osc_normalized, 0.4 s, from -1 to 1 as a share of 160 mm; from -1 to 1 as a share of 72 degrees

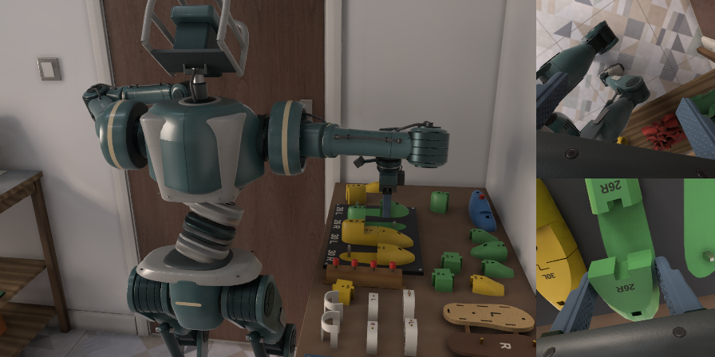R 254 -454 74, 0 0 -100, 100 -1 0, 57. L 250 120 202, 0 -1 -100, 70 -71 1, 110. Base. Camera -1173 -423 716, 91 20 -36, 20 -98 -4

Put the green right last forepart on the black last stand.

[0.002, 0.000, -0.071, 0.000, 0.000, 0.000, 0.14, 0.000, 0.000, 0.000, 0.000, 0.000, 0.000, -1.00, 0.000, 0.000, 0.000]
